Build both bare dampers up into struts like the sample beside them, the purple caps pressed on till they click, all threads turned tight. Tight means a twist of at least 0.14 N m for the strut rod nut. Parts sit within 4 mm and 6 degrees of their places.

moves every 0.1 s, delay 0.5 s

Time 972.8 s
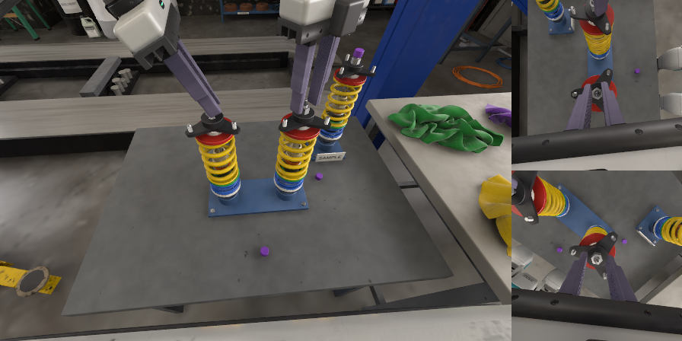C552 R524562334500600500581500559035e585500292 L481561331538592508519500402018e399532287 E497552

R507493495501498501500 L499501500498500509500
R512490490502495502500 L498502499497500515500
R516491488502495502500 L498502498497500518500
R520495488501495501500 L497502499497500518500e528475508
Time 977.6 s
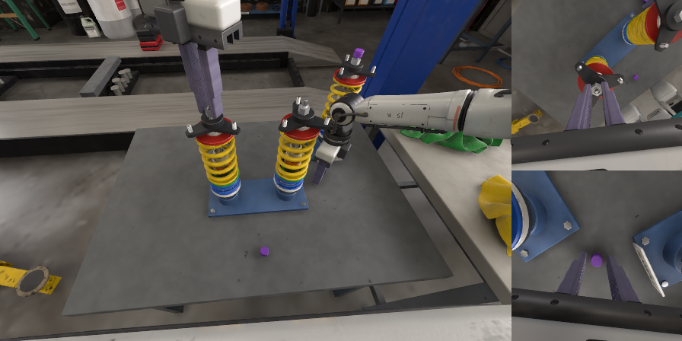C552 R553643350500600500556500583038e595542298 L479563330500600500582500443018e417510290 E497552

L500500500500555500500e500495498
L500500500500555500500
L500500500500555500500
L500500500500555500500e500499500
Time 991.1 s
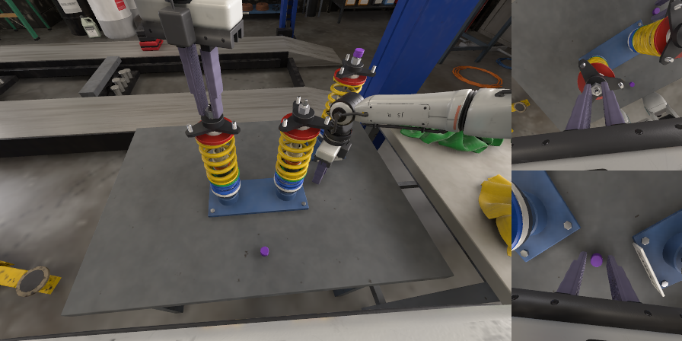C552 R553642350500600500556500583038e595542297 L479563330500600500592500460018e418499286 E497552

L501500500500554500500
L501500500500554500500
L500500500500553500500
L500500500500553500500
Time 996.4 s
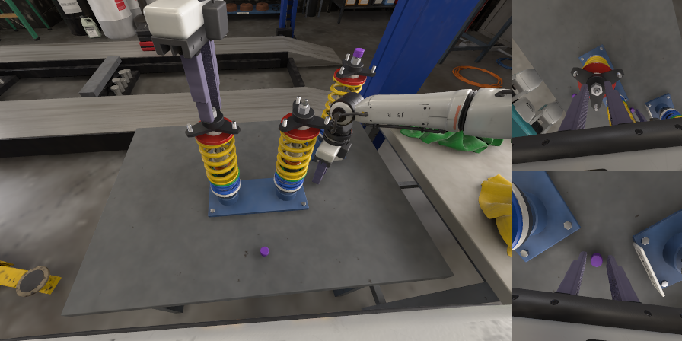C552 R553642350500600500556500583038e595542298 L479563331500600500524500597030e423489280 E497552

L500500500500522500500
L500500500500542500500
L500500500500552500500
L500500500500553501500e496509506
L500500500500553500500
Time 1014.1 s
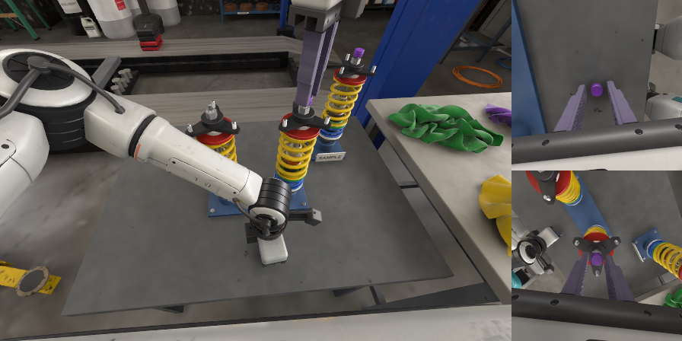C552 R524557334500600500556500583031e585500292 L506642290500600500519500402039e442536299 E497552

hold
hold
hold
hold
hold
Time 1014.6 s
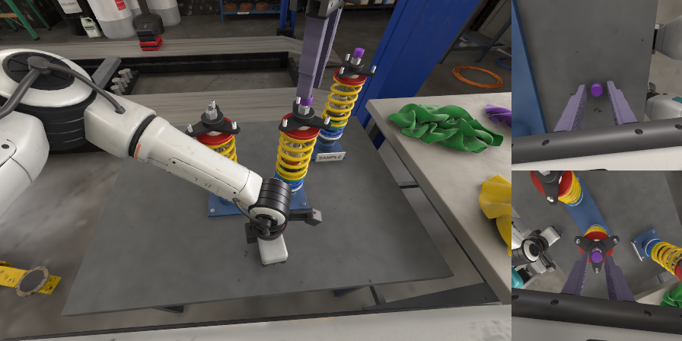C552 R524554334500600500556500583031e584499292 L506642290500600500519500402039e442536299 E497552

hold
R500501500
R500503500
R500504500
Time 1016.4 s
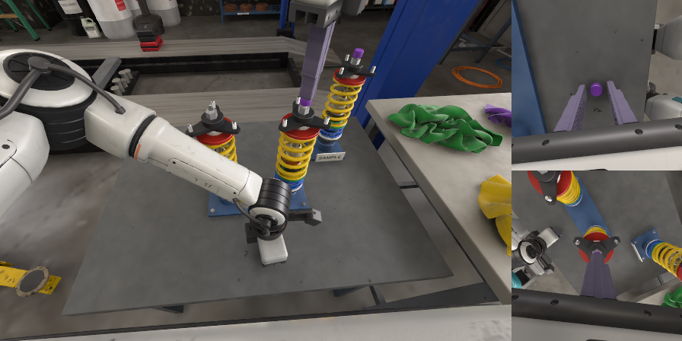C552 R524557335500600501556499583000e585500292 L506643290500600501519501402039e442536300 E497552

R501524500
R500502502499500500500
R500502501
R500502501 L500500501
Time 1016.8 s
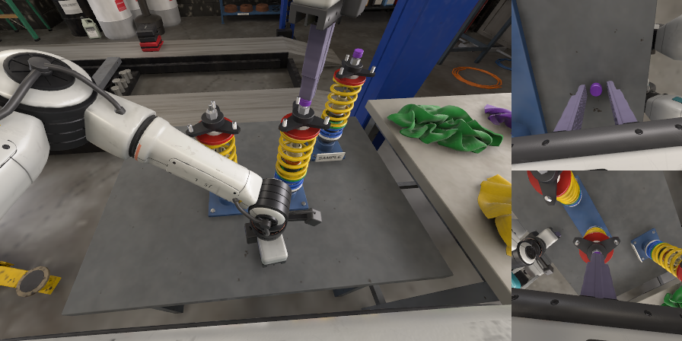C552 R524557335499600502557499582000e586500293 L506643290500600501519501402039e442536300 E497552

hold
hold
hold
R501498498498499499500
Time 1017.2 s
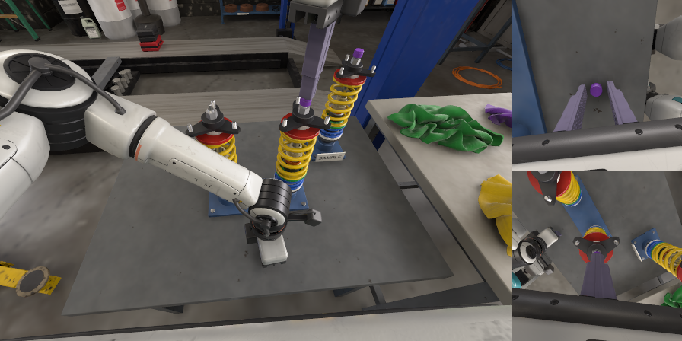C552 R524556335500600502557499582000e585500292 L506643289500600500519500402039e442536299 E497552

R501495498
R500492499
R500492500
R499495500
hold
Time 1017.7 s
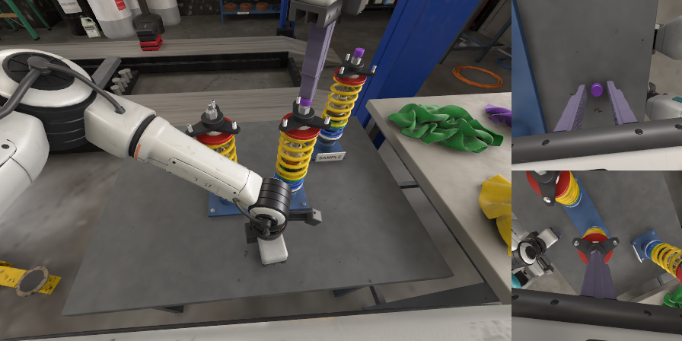C552 R523557335499600502557499582000e586500292 L506642290500600500519500402039e442536299 E497552

R500500500
hold
R500500500500500500540 L500500500500500500472
R500500500500500500540
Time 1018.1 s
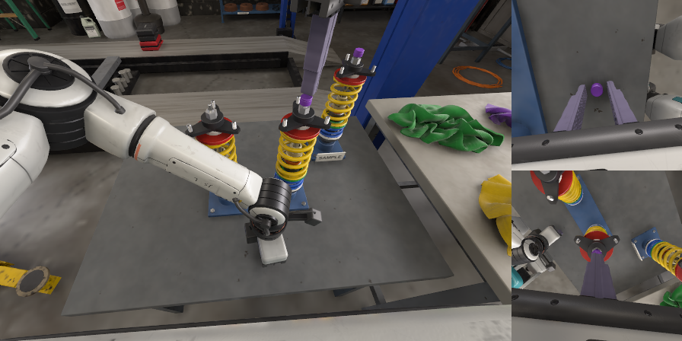C552 R524554334500600500556500583000e585499292 L506643290500600500519500402039e442536299 E497552

R500500500500500500540
R500500500500500500540
R500500500500500500538
hold
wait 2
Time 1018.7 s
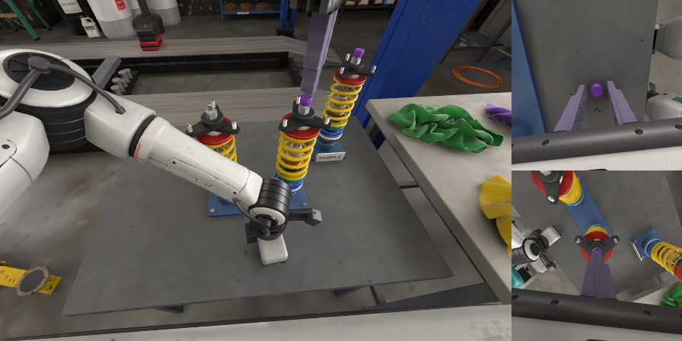C552 R524554334500600500556500583004e584499292 L506643290500600500519500402039e442536299 E497552

R501499500 L500498500
R503491498502500503500 L499488500
R505481495505500507500 L498475500
R509476489507500511500 L495462500
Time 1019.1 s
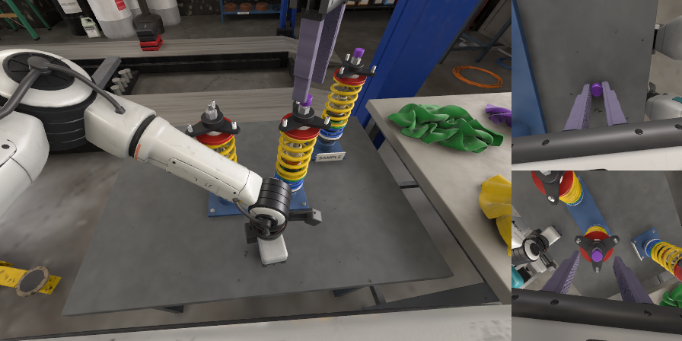C552 R524553334500600500556500583063e584499292 L506643290500600500519500402021e442536299 E497552

R514476483508500513500 L491454502
R517476480509500514500 L487451503
R517477479509500513500 L483451504
R514482482507500511500 L481452505
R510488487504500507500 L479452506e473472487
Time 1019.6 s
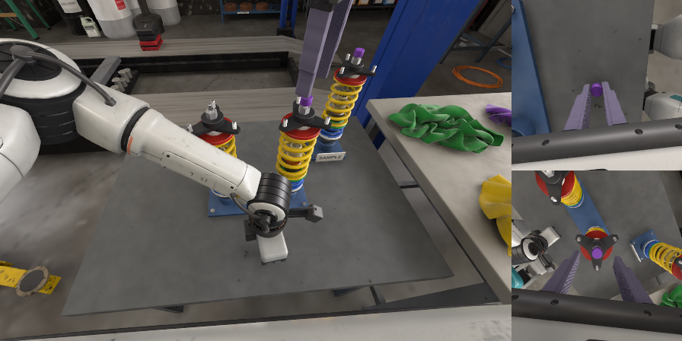C552 R525549333495600504556499583063e589498289 L505637289500600500519500402021e440533299 E497552

R505494494502500504500 L478453508e473475486
R502498498500500501500 L478454510499499501500e473478485
L479454512
L481453514
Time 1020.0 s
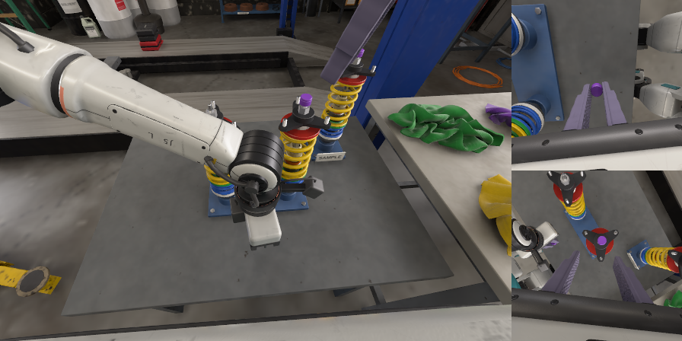C552 R531539325476595518556499583063e608501277 L500616291501600501519501402021e430520297 E497552

L484453516
L486454518
L489455522
L491456526
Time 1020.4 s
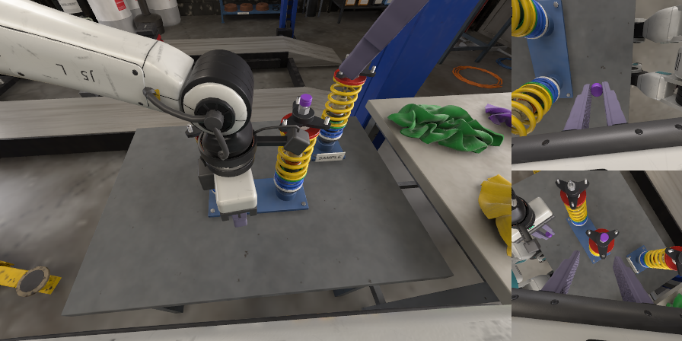C552 R534536322469592522556499583063e615504272 L490595294500600500519500402021e418509291 E497552

L493460531e507488496
L495465537
L496474542
L497485543
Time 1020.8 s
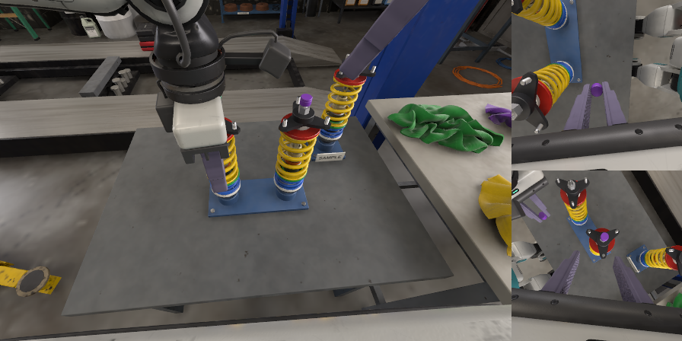C552 R534536322469593521556500583063e615504272 L483574301500600500520500402021e410503284 E497552

L497498535501501500500
L498506524
L499506512
L500503504
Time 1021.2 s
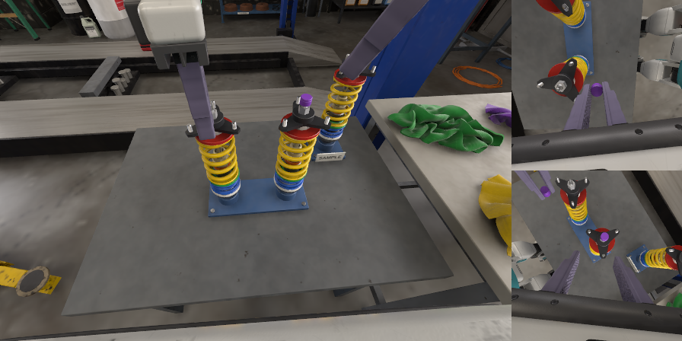C552 R534536322469593521556500583063e615503273 L480556315500600499520499402021e413498283 E497552

hold
hold
L500504500
L500509500
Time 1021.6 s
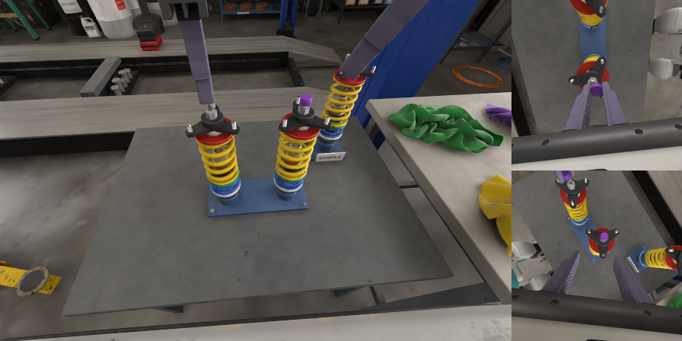C552 R534536322469593521556500583063e615503272 L479554329500600499519499402021e419500286 E497552

L500510500
L500509501
L500508500
L500509500
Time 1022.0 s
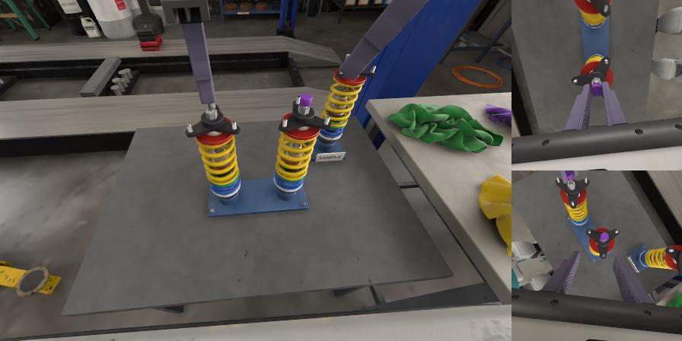C552 R534536322469593521556500583063e615503272 L479554330500600500519500402021e419500287 E497552

L500509500
L500511500
L500512500
L500510500
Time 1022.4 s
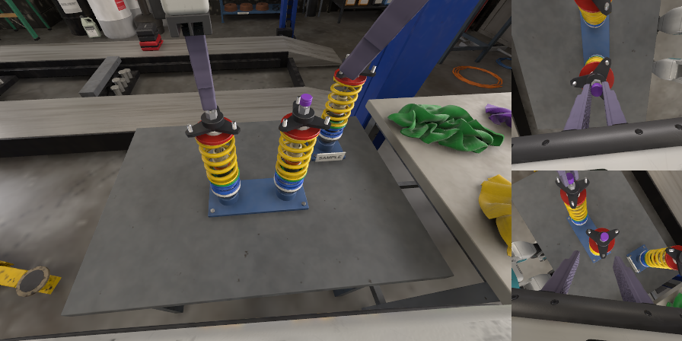C552 R534536322469593521556500583063e615503272 L479558331500600500519500402021e418502287 E497552

L500507500
L500503500
hold
hold
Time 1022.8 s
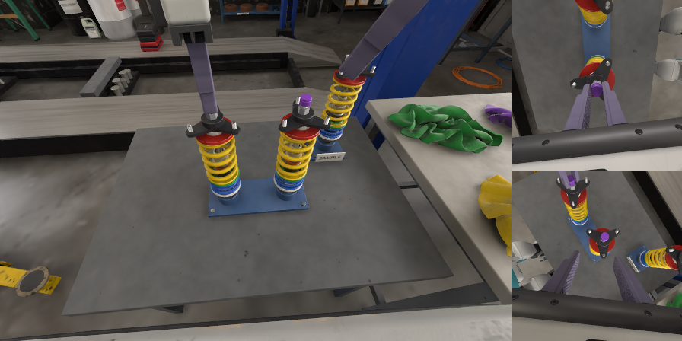C552 R534536322469593521556500583063e615504273 L479560331500600501519501402021e418503288 E497552

L500502500
hold
L500500500500500500500
hold
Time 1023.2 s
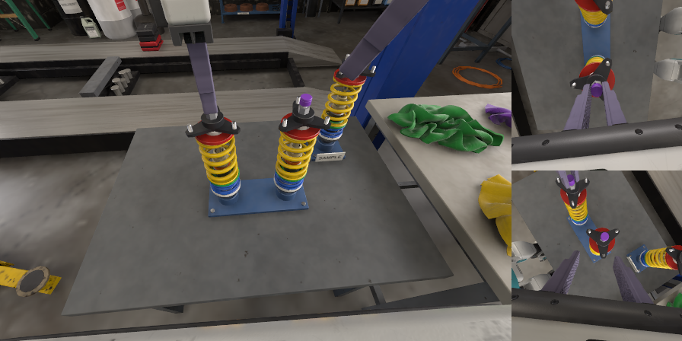C552 R534536322469593521556500583063e615504273 L479560331500600501519500402021e418503288 E497552

hold
hold
L500500500500500500540
L500500500500500500540
L500500500500500500540
L500500500500500500540
L500500500500500500533
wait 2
L494497498500499500500
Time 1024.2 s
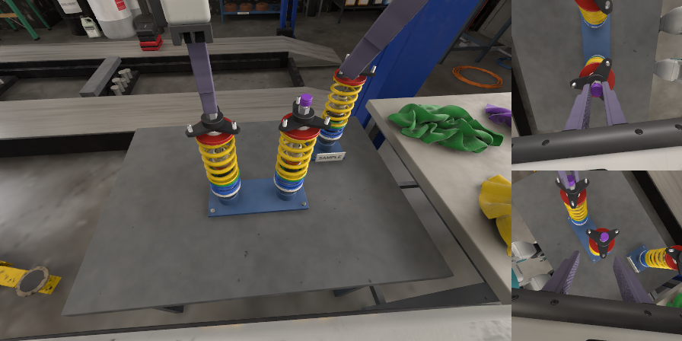C552 R534536322469593521556500583063e615503272 L479560331500600501519501402021e418503288 E497552

L486493495
R499500500 L475493488500498500500
L466497480
L464500473499498500500
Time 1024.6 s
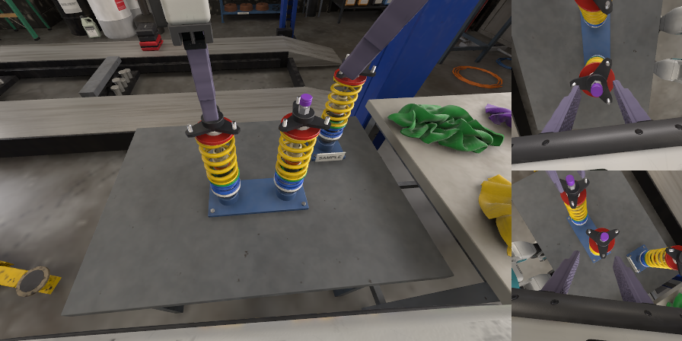C552 R534536322469593521556500583063e615503272 L479560331500600501519501402064e418503288 E497552

L466502468
L468501465
L468500464
L469500465e469503471
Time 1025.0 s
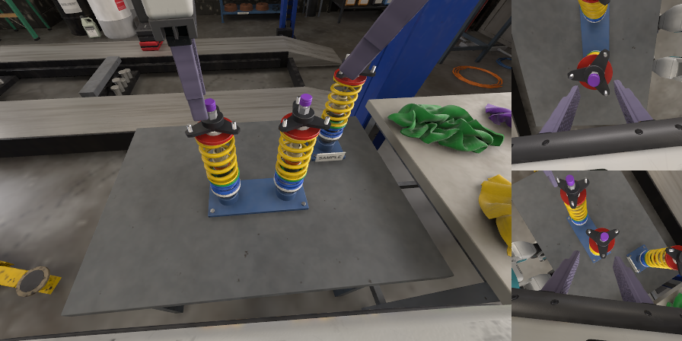C552 R534536322469593521556500583063e614503272 L473558328500600501520501402064e412502285 E497552

L471500468499499501500
L477500474
L483499481
L491499489499500500500
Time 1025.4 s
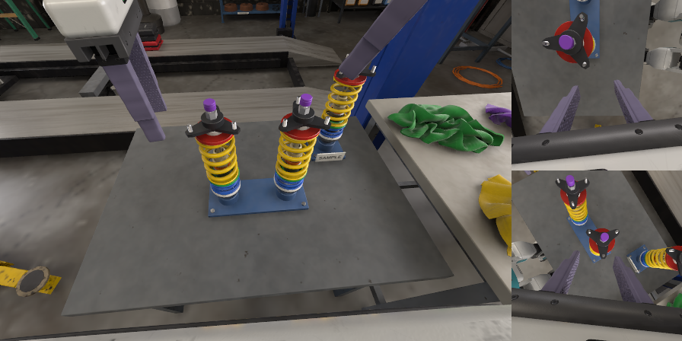C552 R534536322469593521556500583063e615503272 L458558315500600501522500403064e395504275 E497552

L497500496
hold
hold
hold
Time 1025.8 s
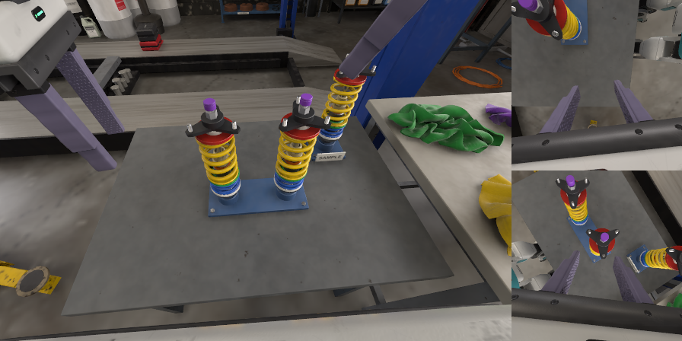C552 R534535322469593521556500583063e615503273 L446558301500600501523501403064e382506263 E497552

hold
hold
hold
hold
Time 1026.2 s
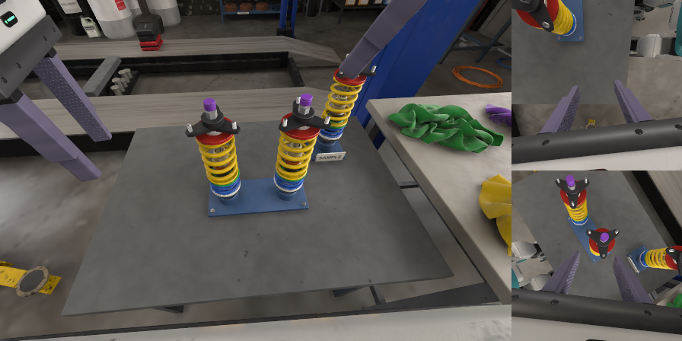C552 R534536322469593521556500583063e614503273 L443558298500600500523500403064e380507261 E497552

hold
hold
hold
hold
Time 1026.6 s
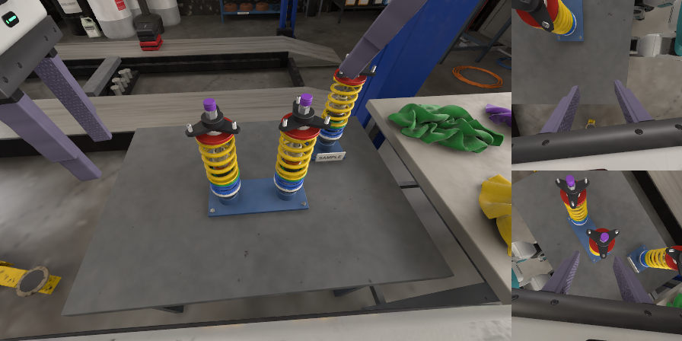C552 R534536322469593521556500583063e614503273 L443558298500600500523500403064e380507261 E497552

hold
hold
hold
hold
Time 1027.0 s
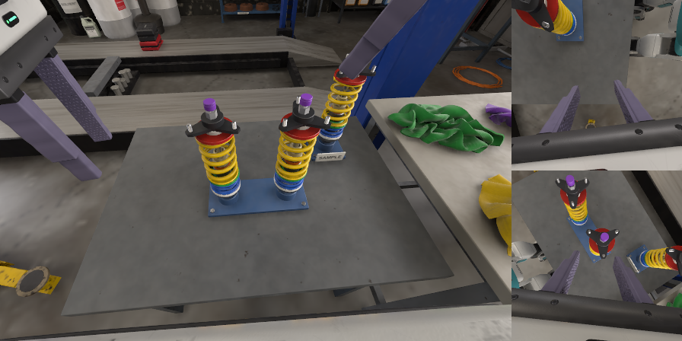C552 R534536322469593521556500583063e614503273 L443558298500600500523500403064e380507261 E497552

done
